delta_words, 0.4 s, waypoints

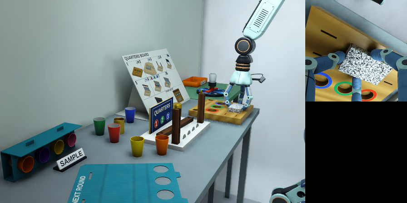R 375 350 1242, -4 100 -4, -50 -6 -86, 51, tips 0 -29 145, 31 18 146, -30 19 146. Base. Camera 398, 0 26 96, 100 -1 0

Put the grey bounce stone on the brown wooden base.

R left 2 down 3 tipright 2 close 15t500507497i471493489m528494489
